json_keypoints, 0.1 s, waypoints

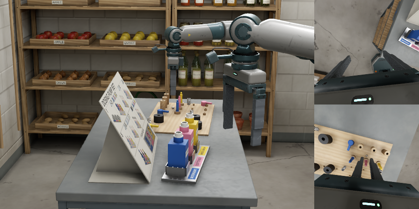R 429 -715 91, 0 0 -100, -42 -91 0, 24. L 674 310 255, 0 0 -100, 0 -100 0, 128. Base. Camera 1323 1401 679, -35 -90 -27, -93 36 0
{"right": {"points": [429.1, -715.3, 210.8, 438.3, -695.3, 90.8, 419.7, -735.5, 90.8]}, "left": {"points": [674.6, 309.8, 374.5, 674.4, 235.9, 254.5, 674.3, 383.9, 254.6]}, "base": [0.0, 0.0, 0.000]}

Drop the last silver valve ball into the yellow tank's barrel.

{"right": {"points": [428.7, -715.8, 165.4, 437.9, -695.7, 45.4, 419.1, -735.9, 45.4]}, "left": {"points": [674.5, 310.6, 374.3, 674.4, 236.6, 254.3, 674.3, 384.6, 254.3]}, "base": [0.2, 0.7, 0.000]}
